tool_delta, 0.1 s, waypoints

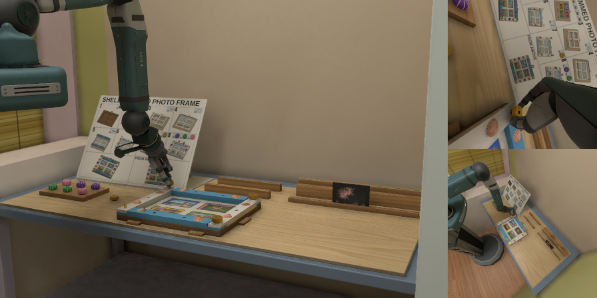R -172 396 1536, 39 92 -2, 5 0 100, 12, tips 15 27 125, 15 64 126, 7 44 64. Base. Camera 1259, 0 19 98, 100 1 0

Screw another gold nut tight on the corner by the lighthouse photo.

R502500504500500500488t501506499i500494498m500500500 B500500500
